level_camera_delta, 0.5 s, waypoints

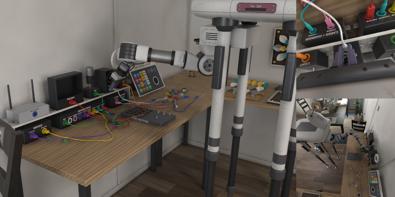R -213 527 1881, -46 83 31, -56 0 -83, 11. Base. Camera 665, 0 30 95, 100 -1 0

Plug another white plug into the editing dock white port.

R499498501501500501512 B500500500
